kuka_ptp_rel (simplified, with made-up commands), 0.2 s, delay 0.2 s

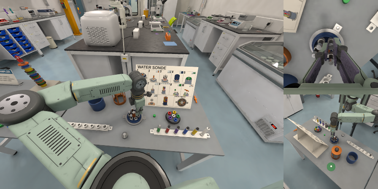R joints -53 104 87 130 78 84 2, 580 -82 77, 0 1 -100, -98 -20 0, 12. Torso joints 610. Base. Camera 235 -20 582, 69 -17 -71, -24 -97 0

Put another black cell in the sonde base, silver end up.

PTP_REL {A1 -0.80, A2 0.90, A3 -2.12, A4 -0.04, A5 -1.76, A6 0.89, A7 0.49}
GRIP(26.5)
